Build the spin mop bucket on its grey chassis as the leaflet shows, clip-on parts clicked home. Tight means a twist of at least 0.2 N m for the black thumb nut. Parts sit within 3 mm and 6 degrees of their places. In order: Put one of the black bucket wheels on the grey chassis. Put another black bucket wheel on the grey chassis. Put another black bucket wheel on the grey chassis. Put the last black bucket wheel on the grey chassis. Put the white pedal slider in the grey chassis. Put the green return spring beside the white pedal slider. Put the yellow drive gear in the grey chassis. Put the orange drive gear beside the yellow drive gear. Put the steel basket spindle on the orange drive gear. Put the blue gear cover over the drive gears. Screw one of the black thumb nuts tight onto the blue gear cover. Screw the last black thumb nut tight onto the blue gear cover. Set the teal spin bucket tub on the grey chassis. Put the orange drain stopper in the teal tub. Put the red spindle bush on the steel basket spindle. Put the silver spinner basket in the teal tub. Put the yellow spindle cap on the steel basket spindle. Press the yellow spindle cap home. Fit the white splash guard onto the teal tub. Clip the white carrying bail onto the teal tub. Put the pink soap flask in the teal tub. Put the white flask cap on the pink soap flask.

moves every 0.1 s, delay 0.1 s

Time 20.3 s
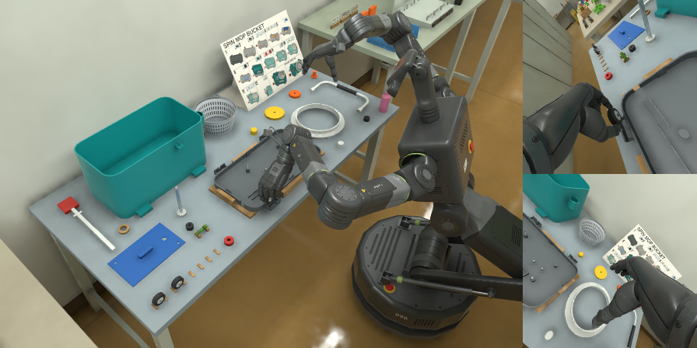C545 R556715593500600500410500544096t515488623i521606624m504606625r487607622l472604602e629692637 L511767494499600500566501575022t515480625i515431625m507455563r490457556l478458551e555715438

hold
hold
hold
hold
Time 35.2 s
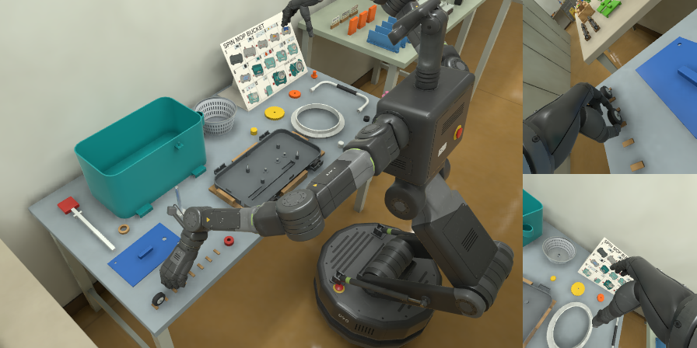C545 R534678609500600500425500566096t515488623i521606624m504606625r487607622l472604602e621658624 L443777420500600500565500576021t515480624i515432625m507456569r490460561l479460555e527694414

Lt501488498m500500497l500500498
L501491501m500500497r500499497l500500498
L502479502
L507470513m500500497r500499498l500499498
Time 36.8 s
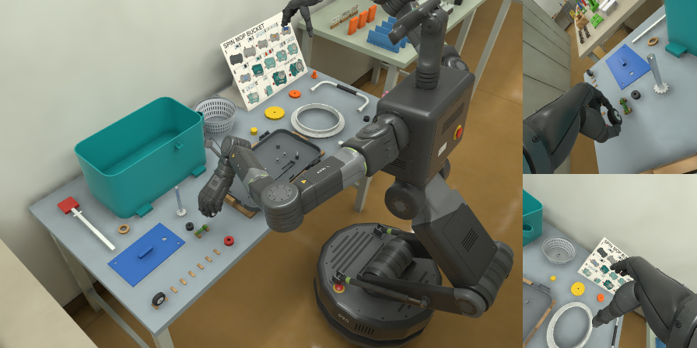C545 R534678609500600500425500566096t515488623i521606624m504606625r487607622l472604602e621658624 L466762478500600500565500576021t515480624i515432625m507455562r490457556l478458550e517700425

L523497554
L523497554
L524496555e482512546
L524497554e483504549
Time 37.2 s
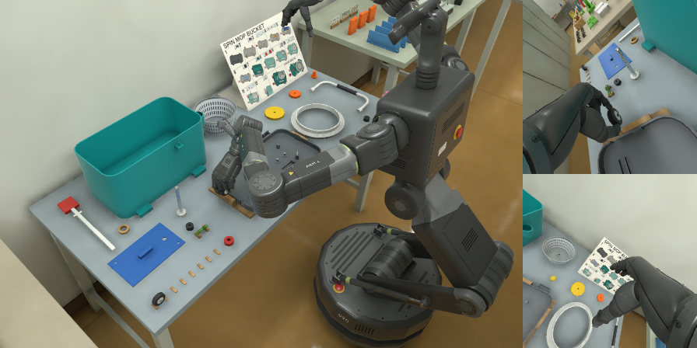C545 R534678609500600500425500566096t515488623i521606624m504606625r487607622l472604602e621658624 L474761500500600500565500576021t515480624i515432625m507455562r490457556l478458550e508706440

L523496554e485496551
L523496554e487489554
L523496553e490485555
L523497554e494487557
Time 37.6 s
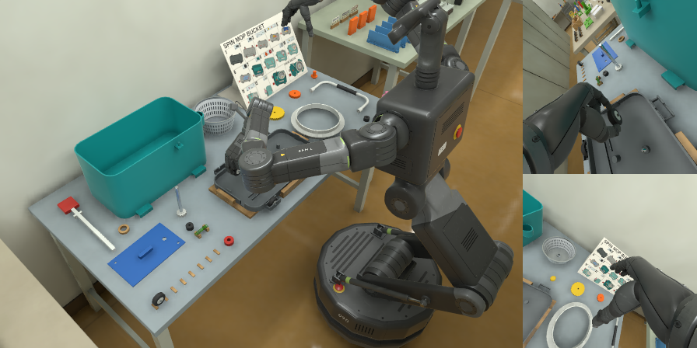C545 R534678609500600500425500566096t515488623i521606624m504606625r487607622l472604602e621658624 L483760522500600500565500576021t515480624i515432625m507455562r490457556l478458550e502706461

L523496554e499490557
L524496554t500488498e504487558
L524496554e508481559
L523496554e513476559
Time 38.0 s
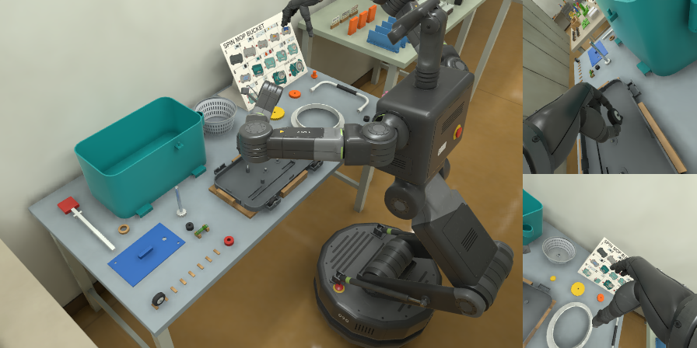C545 R534678609500600500425500566096t515488623i521606624m504606625r487607622l472604602e621658624 L492760544500600500565500576021t515480624i515432625m507455562r490457556l478458550e501700484

L523497553e518475559
L523497553e524475559
L523499553e530478558
L521503550e532490553
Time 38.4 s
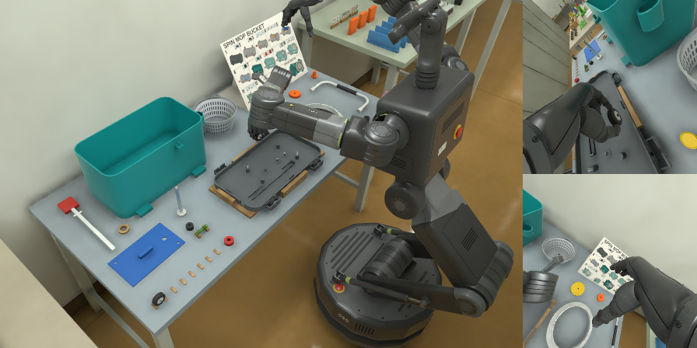C545 R534679609500600500425500566096t515488623i521606624m504606625r487607622l472604602e621658624 L501759566500600499565501576021t514480624i515432625m507455562r490457556l478458550e508690509

L519510545e532506546
L515518533
L508522518
L503519506
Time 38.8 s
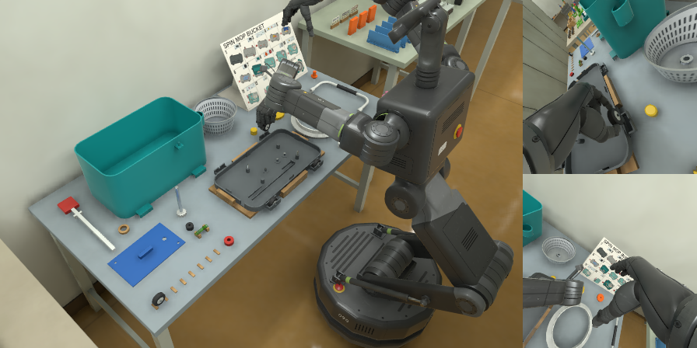C545 R534678610500600500425500566096t515488623i521606624m504606625r487607622l472604602e621658624 L508764583500600499565500576021t514480624i515432625m507455562r490457556l478458550e520690528

hold
hold
L501499498
hold
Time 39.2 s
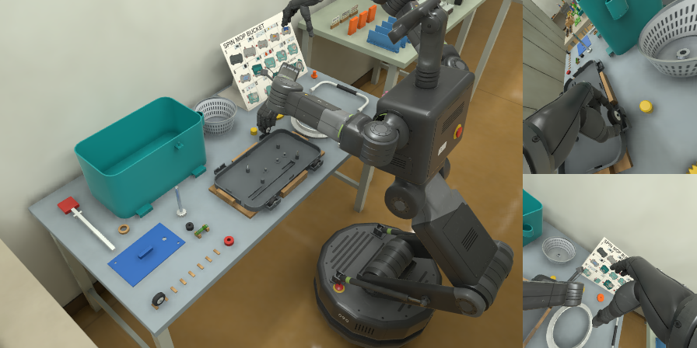C545 R534678609500600500425500566096t515488623i521606624m504606625r487607622l472604602e621658624 L508768584500600500565500576021t514480624i515432625m507455562r490457556l478458550e522694530

hold
hold
L499506499
L499513498
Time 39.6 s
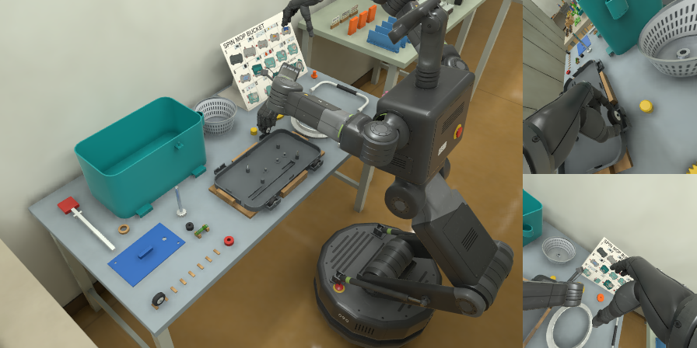C545 R534678609500600500425500566096t515488623i521606624m504606625r487607622l472604602e621658624 L508768584500600500565500576021t514480624i515432625m507455562r490457556l478458550e521694530

L499514498
L500510499
L500507499
L501506499
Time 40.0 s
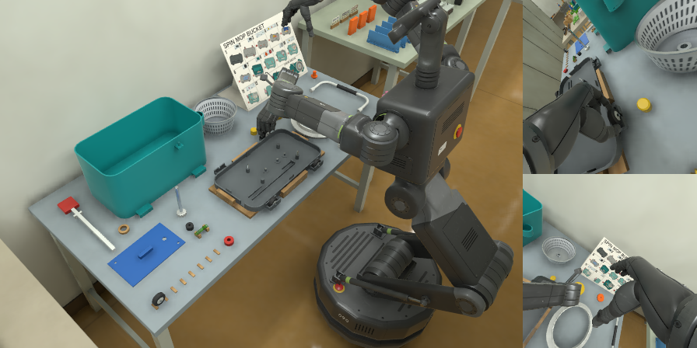C545 R534678609500600500425500566096t515488623i521606624m504606625r487607622l472604602e621658624 L508774584500600500565500576021t514480624i515432625m507455562r490457556l478458550e522697530

hold
hold
hold
hold
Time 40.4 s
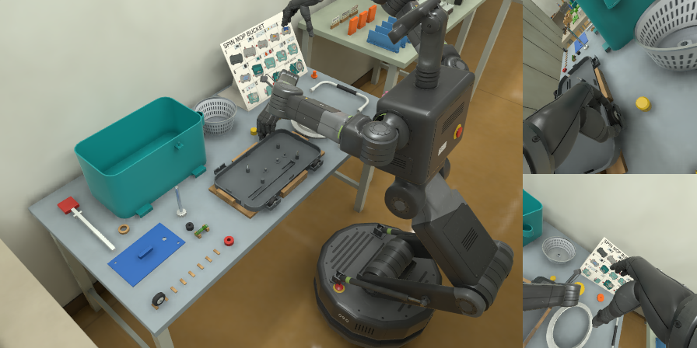C545 R534678609500600500425500566096t515488623i521606624m504606625r487607622l472604602e621658624 L508775584500600500565500576021t514479624i515431625m507455562r490457556l478458550e522699530

hold
L500500499t500490498i502510498
L500501499t500496499i501504499
Lt500501500i500499500
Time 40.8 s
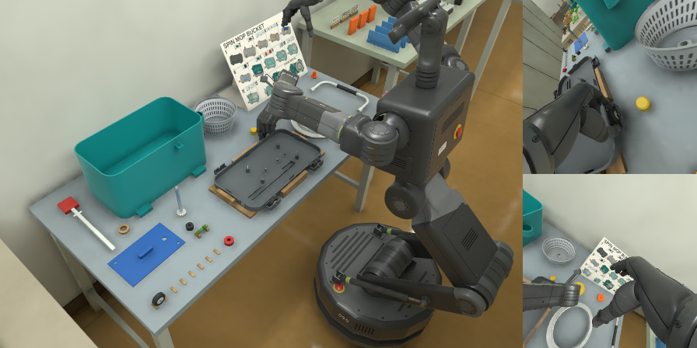C545 R534678609500600500425500566096t515488623i521606624m504606625r487607622l472604602e621658624 L507775584500600500565500576021t514479624i515431625m507455562r490457556l478458550e522699530

Lt500501500
Lt500502500i499499500
Lt500502500i500498500
Lt500504500i500495500m500500501
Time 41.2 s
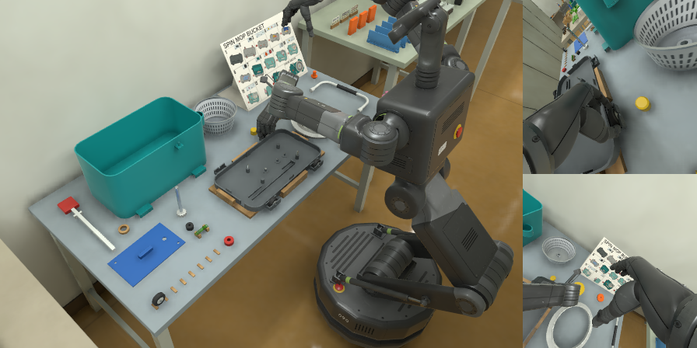C545 R534678609500600500425500566096t515488623i521606624m504606625r487607622l472604602e621658624 L507776584500600500565500576024t514481624i514429625m507455562r490457556l478458550e522699530

Li500495500m500501505r500502503l500501501
Li500496500m500502507r500502506l501502505
L500499498t500499500m500502508r500501505l500502504
Lt501499500m500500506r500500503l501501506
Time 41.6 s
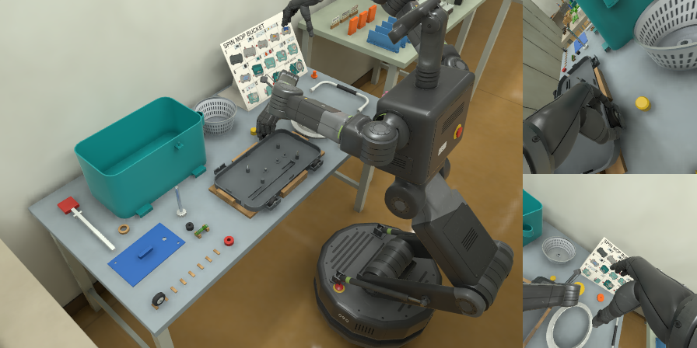C545 R534678609500600500425500566096t515488623i521606624m504606625r487607622l472604602e621658624 L508776584500600500565500576029t514485624i515424625m507457568r490459560l478460553e522699530

Lm500499504r500500502
Lr500500502l501500504
Lm500500502r500500502l500500502
Lr500500502
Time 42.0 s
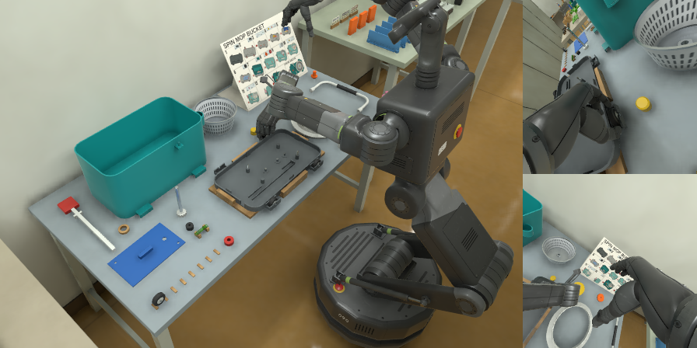C545 R534678609500600500425500566096t515488623i521606624m504606625r487607622l472604602e621658624 L507776584500600500565500576029t515484624i515424625m507456573r490459563l479461559e522699530

Lr500500502
hold
hold
Lr500501501
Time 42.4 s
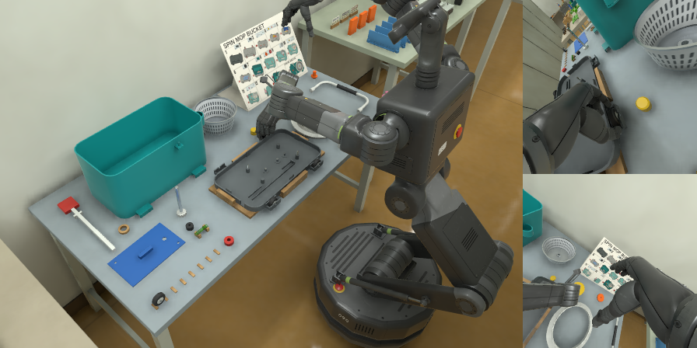C545 R534678609500600500425500566096t515488623i521606624m504606625r487607622l472604602e621658624 L507776584500600500565500576029t515484624i515424625m507457574r490459565l479461559e522699530

L500492499t500505500i500494500
L500481498t500508500i500491500
L496472488t500508500e489479489
L489469473e479474476
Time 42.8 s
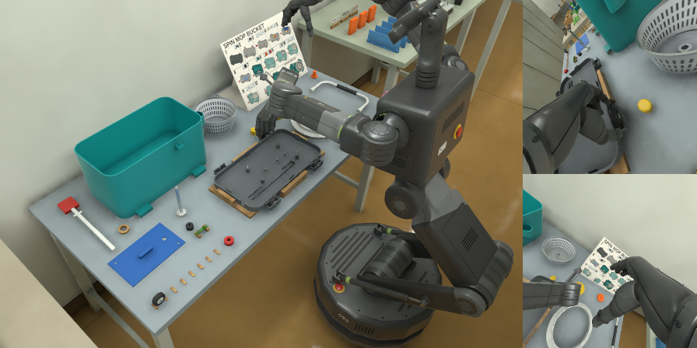C545 R534678609500600500425500566096t515488623i521606624m504606625r487607622l472604602e621658624 L507771583500600500565500576037t515489624i515417625m507457574r490460566l479461559e521697529

L482474459e472476463
L479484451e471483456
L477492448e474488454
L477496447e477491452
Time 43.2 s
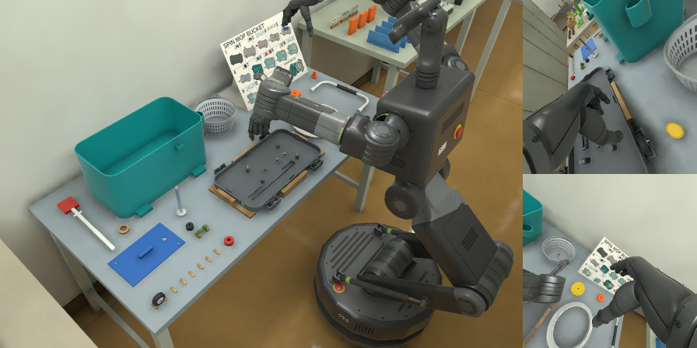C545 R534678609500600500425500566096t515488623i521606624m504606625r487607622l472604602e621658624 L500763567500600500565500576041t515492624i515415625m507457574r490460566l479461559e511688516

L478497448e481493452
L477497448e484494451
L477497448e488493452
L478498447
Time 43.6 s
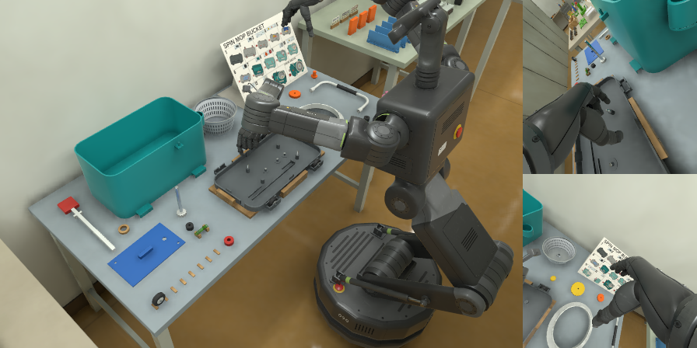C545 R534678609500600500425500566096t515488623i521606624m504606625r487607622l472604602e621658624 L491762546500600500565500576042t515492624i515415625m507457574r490460566l479461559e503684495

L478497448
L478497448
L477497448
L478497448e504498450
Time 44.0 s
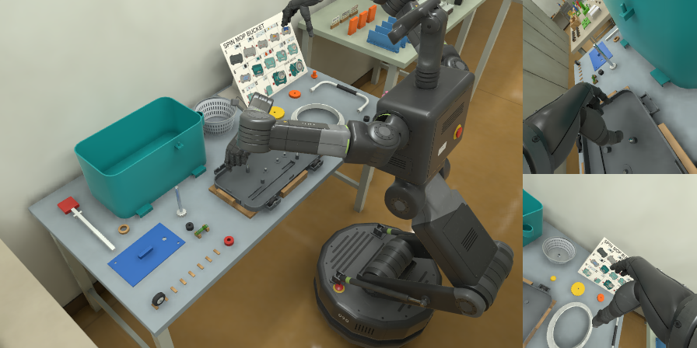C545 R534678609500600500425500566096t515488623i521606624m504606625r487607622l472604602e621658624 L482761524500600500565500576042t515492624i515415625m507457574r490460566l479461559e501683474

L478497448e507498451
L479497449
L479498449
L478497449e515514452
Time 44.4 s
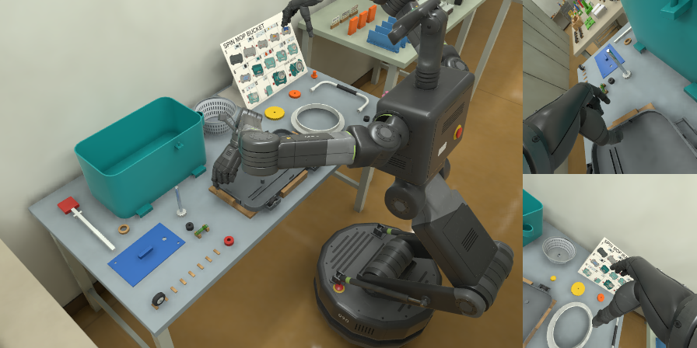C545 R534679609500600500425500566096t515488623i521606624m504606625r487607622l472604602e621658624 L473761503500600500565500576042t515492624i515415625m507457574r490460566l479461559e503683453

L478497448
L478497448
L478497449
L478497448
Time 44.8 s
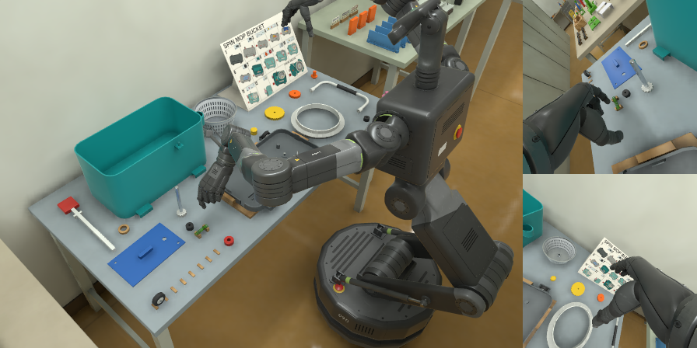C545 R534678609500600500425500566096t515488623i521606624m504606625r487607622l472604602e621658624 L463760482500600500565500576042t515492624i515415625m507457574r490460566l479461559e511688434

L478496448
L478496449
L478497449
L478497448
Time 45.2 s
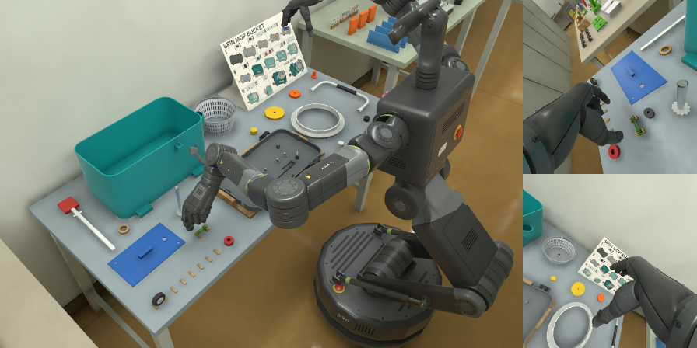C545 R534678609500600500425500566096t515488623i521606624m504606625r487607622l472604602e621658624 L454759460500600500565500576042t515492624i515415625m507457574r490460566l479461559e519692421

L478497449
L479497449
L479497449
L478496448
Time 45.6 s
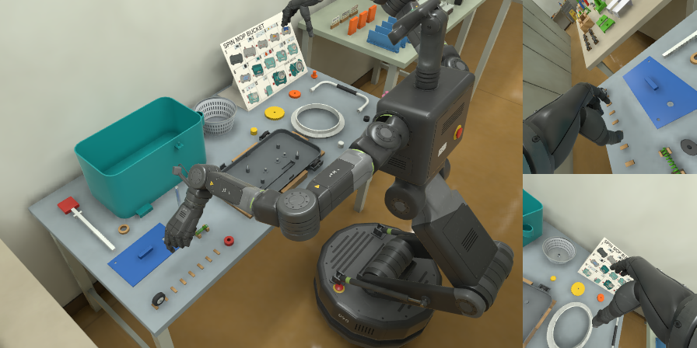C545 R534678609500600500425500566096t515488623i521606624m504606625r487607622l472604602e621658624 L445759439501600500565499576042t515492624i515415625m507457574r490460566l479461559e526695415

L478497449500501501500
L479499449
L480505452
L482512457
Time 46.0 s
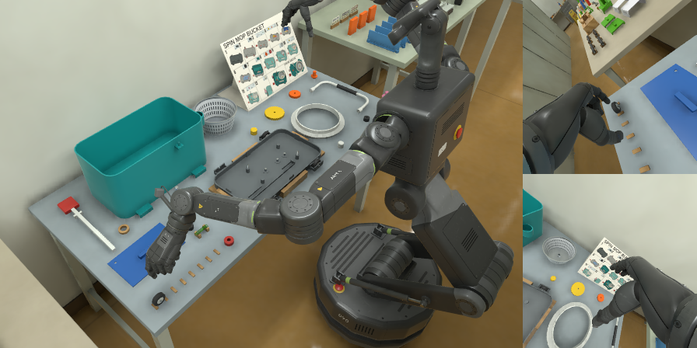C545 R534678609500600500425500566096t515488623i521606624m504606625r487607622l472604602e621658624 L436759418500600501566499575042t515492624i515415625m507457574r490460566l479461559e528696413

L486518469
L492522483
L498518494
L501509499
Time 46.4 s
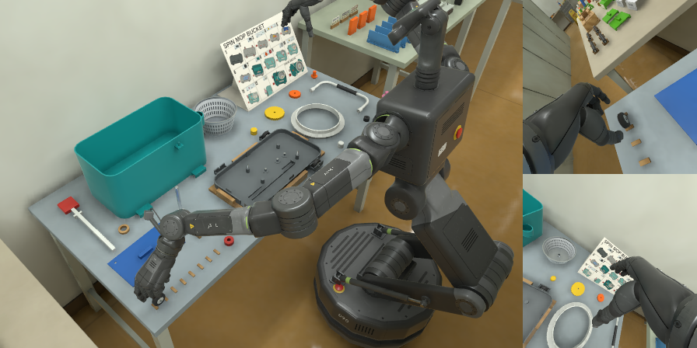C545 R534678609500600500425500566096t515488623i521606624m504606625r487607622l472604602e621658624 L431767407500600500566499575042t515492624i515415625m507457575r490460566l479461559e524695416

hold
hold
hold
hold
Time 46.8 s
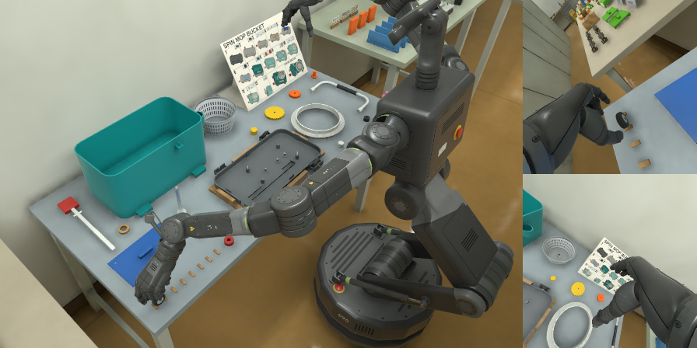C545 R534678609500600500425500566096t515488623i521606624m504606625r487607622l472604602e621658624 L431768406500600500566500575042t515492624i515415625m507457575r490460566l479461559e523695417

hold
L502498502
hold
hold
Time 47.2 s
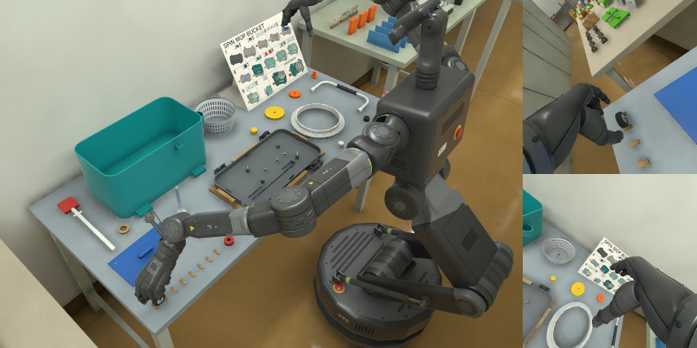C545 R534678609500600500425500566096t515488623i521606624m504606625r487607622l472604602e621658624 L431768407500600500566500575042t515492624i515415625m507457575r490460566l479461559e523695417

hold
hold
hold
hold
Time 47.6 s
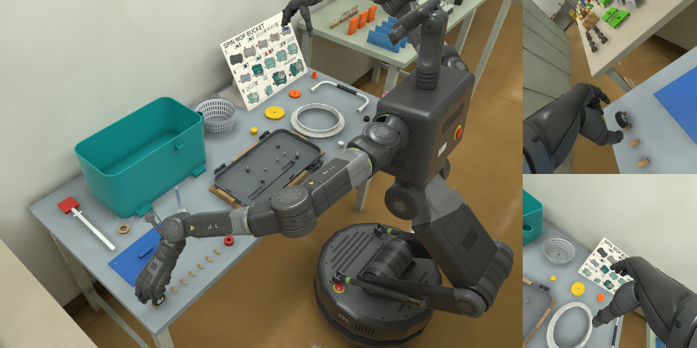C545 R534678609500600500425500566096t515488623i521606624m504606625r487607622l472604602e621658624 L431768407500600500566500575042t515492624i515415625m507457575r490460566l479461559e523695417

hold
hold
hold
hold
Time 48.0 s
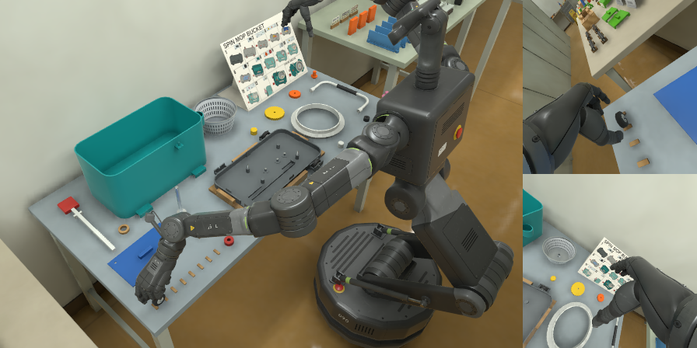C545 R534678609500600500425500566096t515488623i521606624m504606625r487607622l472604602e621658624 L431768407500600500566500575042t515492624i515415625m507457575r490460566l479461559e523695417

L502506501t500496500i500503500
L502514501t500494500i500505500
L502519500i500505500
L501516500t500496500i500505500
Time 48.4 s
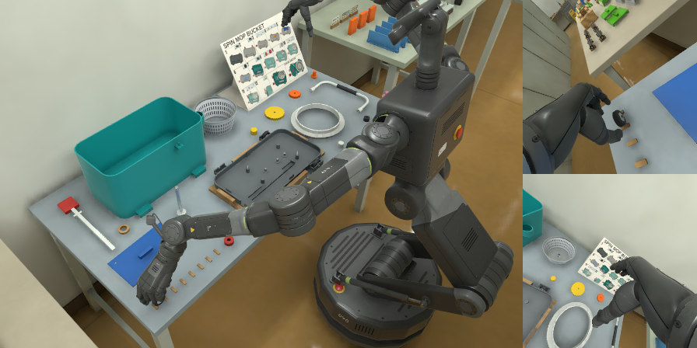C545 R534678609500600500425500566096t515488623i521606624m504606625r487607622l472604602e621658624 L431772407500600500566500575036t515488624i515418625m507457575r490460566l479461559e522696418

L501511500t500497500i500505500
L501505500t500497500i500505500
L502501500t500496500i500505500
Lt500496500i500505500
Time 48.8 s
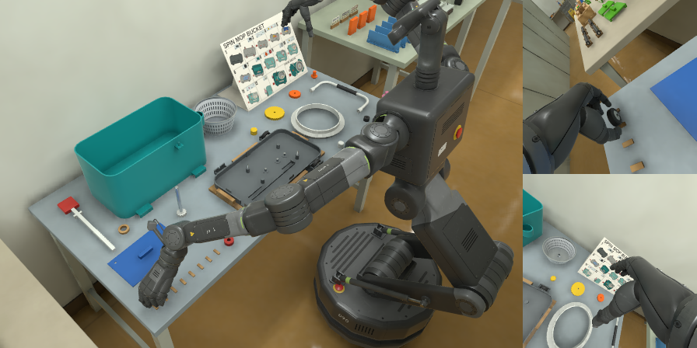C545 R534678609500600500425500566096t515488623i521606624m504606625r487607622l472604602e621658624 L431777407500600500566500575029t515484624i515424625m507457575r490460566l479461559e520696420

Lt500496500i500505500
Lt500496500i500505500
Lt500496500i500505500
Lt500501500i500501500
Lt500496499i501504499m500500499r500500499
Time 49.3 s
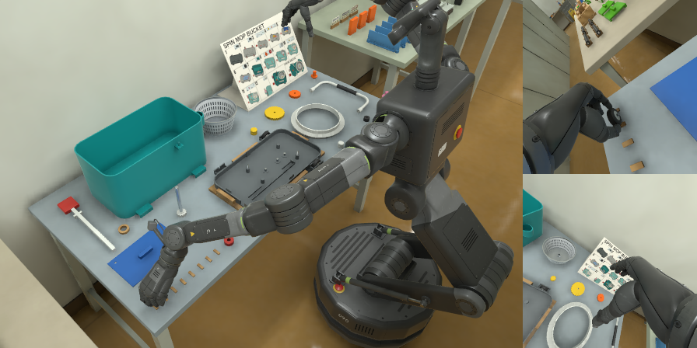C545 R534678609500600500425500566096t515488623i521606624m504606625r487607622l472604602e621658624 L431777407500600500566500575022t515480624i515429626m507457574r490460566l479461559e520696420

Lt501491498i502509498m500500497r500500497l500500498
Lt501488498i502511498l501500497
Lm500500497r500500497
Lt501488498i501511497m500500497r500500497l501499498
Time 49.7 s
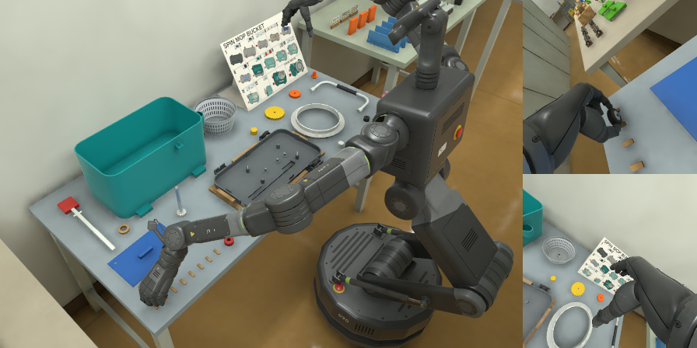C545 R534678609500600500425500566096t515488623i521606624m504606625r487607622l472604602e621658624 L431777407500600500566500575020t515479624i516431625m507457572r491460564l479461557e520696420

Lt501489498m500500497l500500498
Lm500500497r500500497l500500498
L502492501i501511498m500500497r500500497l500500498
L502480502
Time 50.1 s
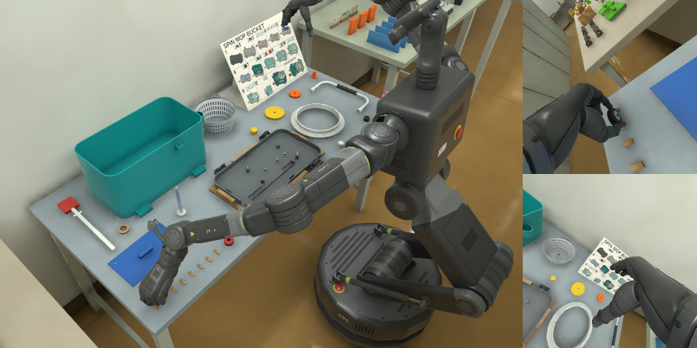C545 R534678609500600500425500566096t515488623i521606624m504606625r487607622l472604602e621658624 L431777407500600500566500575020t515479624i516431625m507457568r491460561l479460555e520696420

L505471512m500500497r499499498l500499498
L509468528
L513474542
L515483550m500499498r500499499l500499499
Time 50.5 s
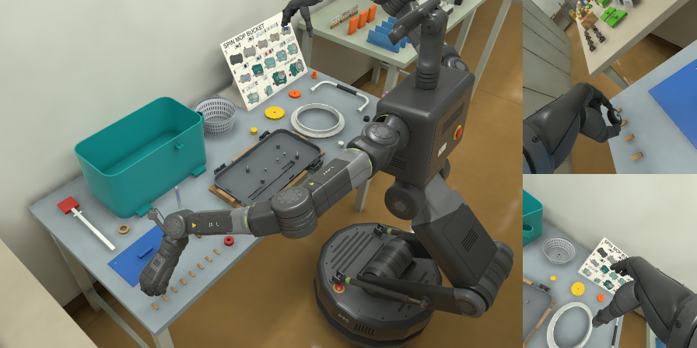C545 R534678609500600500425500566096t515488623i521606624m504606625r487607622l472604602e621658624 L432768412500600500566500575020t515479624i515431625m507457565r490460558l479459553e524695416

L516490554
L517494554
L517496554m500499499r500499499l500500499
L517496554
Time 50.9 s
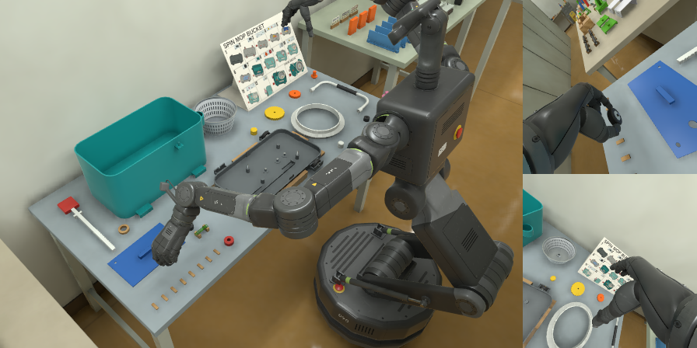C545 R534679609500600500425500566096t515488623i521606624m504606625r487607622l472604602e621658624 L438763433499600500566500575021t515479624i515431625m507456563r490459557l478458552e524695416

L517495554
L517495555r500498499
L516496554e482494522
L516496554
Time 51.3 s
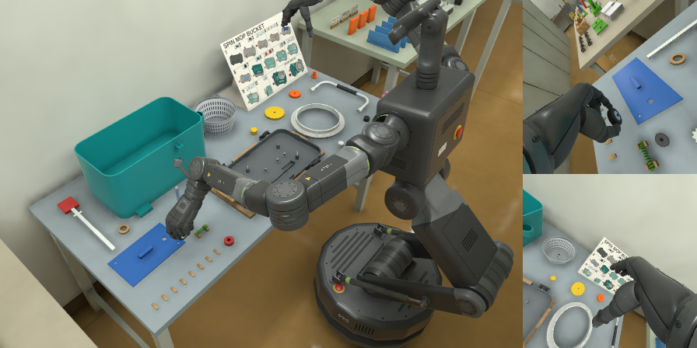C545 R534678609500600500425500566096t515488623i521606624m504606625r487607622l472604602e621658624 L444762455499600500566500575021t515479624i515431625m507455562r490458556l478459551e519694422

L516495553500499500500
L517495555
L517495555
L517496555e482495538
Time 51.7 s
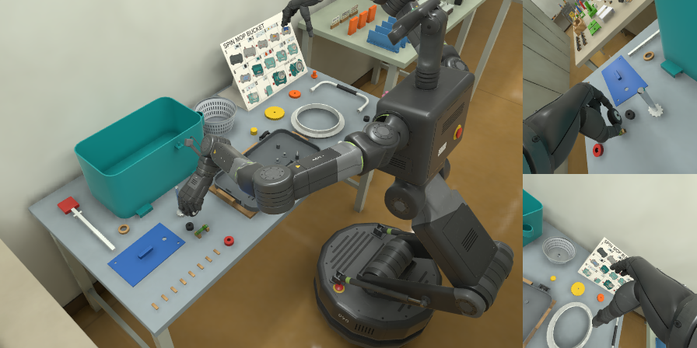C545 R534678609500600500425500566096t515488623i521606624m504606625r487607622l472604602e621658624 L450761477499600500565501576021t515479624i515431625m507455562r490456556l478459551e511692433

L517496554e483494541
L517495553
L517495554
L516495553
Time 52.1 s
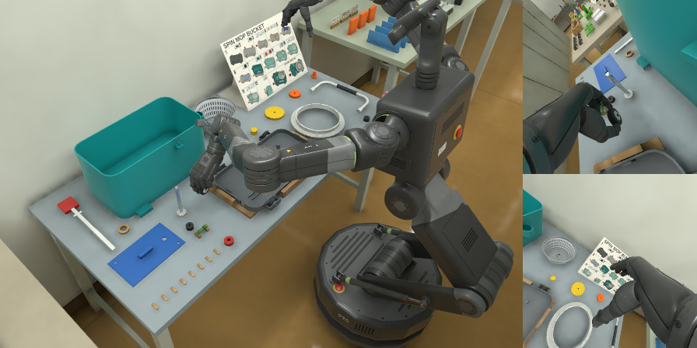C545 R534679609500600500425500566096t515488623i521606624m504606625r487607622l472604602e621658624 L457760500499600500565501576021t515479624i515431625m507455562r490456556l478459551e504690449

L516496554
L516498554e495498548
L516503551
L515510546
